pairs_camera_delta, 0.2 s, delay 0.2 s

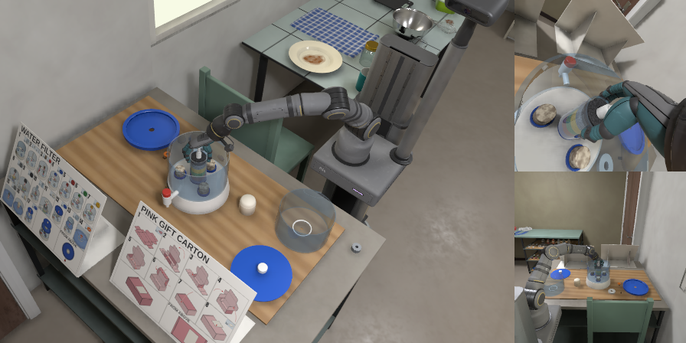R -198 -42 1532, -11 66 74, -99 -5 -11, 53, tips 13 5 105, 20 71 106, 6 72 106. Base. Camera 1317, 11 -65 -75

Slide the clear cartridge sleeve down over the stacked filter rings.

position x=+0 y=-1 z=-1 rotation rx=-0.1 ry=+0.6 rz=+0.8 grip=+2 thumb thumb_x=+0 thumb_y=-1 thumb_z=+0 index index_x=+0 index_y=+1 index_z=+0 middle middle_x=+0 middle_y=+1 middle_z=+0 | base forward=+0 left=+0 turn_left=+0.0
